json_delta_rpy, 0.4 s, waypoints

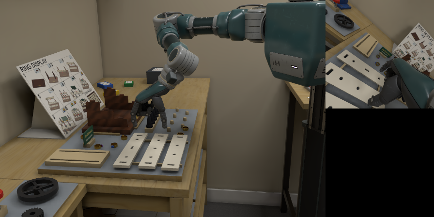R 460 -172 104, 1 -3 -100, 85 -52 3, 55, tips 15 -3 125, 16 90 125, 6 44 74, -10 40 66, -21 39 60. Base. Camera 782 802 478, -34 -89 -30, -93 37 -4

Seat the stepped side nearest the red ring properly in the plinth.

{"arm": {"position": {"x": 9.5, "y": -117.9, "z": 40.6}, "rotation": {"roll": -0.9, "pitch": 1.1, "yaw": 0.0}, "grip": 0.43, "thumb": {"thumb_x": -0.3, "thumb_y": 10.8, "thumb_z": -0.1}, "index": {"index_x": -0.7, "index_y": -6.1, "index_z": 0.2}, "middle": {"middle_x": 0.0, "middle_y": -1.0, "middle_z": 0.0}, "ring": {"ring_x": -0.8, "ring_y": 0.1, "ring_z": -0.5}, "little": {"little_x": 0.3, "little_y": 0.0, "little_z": 0.1}}, "base": {"forward": 0.0, "left": 0.1, "turn_left": 0.0}}
